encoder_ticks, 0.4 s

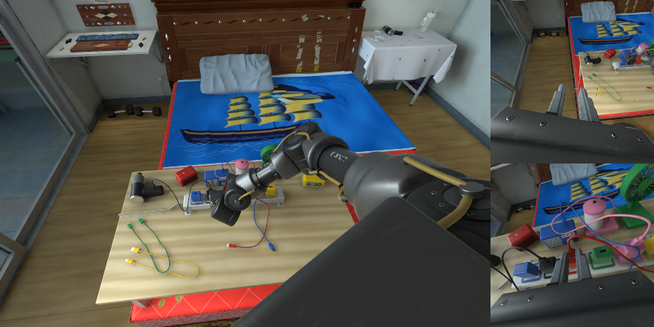R joints 59 27 -113 81 -20 -74 -33, 597 -292 859, 71 -39 -59, -49 -87 0, 14. L joints 97 70 -116 117 -20 -13 78, 573 328 1148, 65 -44 -62, -66 -72 -19, 25. Torso joints 907. Base. Head -35 48. Camera 114 -45 1601, 55 -38 -74, -57 -82 0
2715,2358,758,2971,1825,1210,1673,14,3157,2843,730,3377,1822,1901,2941,25,907,0,0,2048,1650,2593

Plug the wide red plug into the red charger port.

2713,2352,751,2957,1832,1220,1674,7,3156,2842,730,3376,1822,1902,2941,25,907,0,0,2048,1650,2593
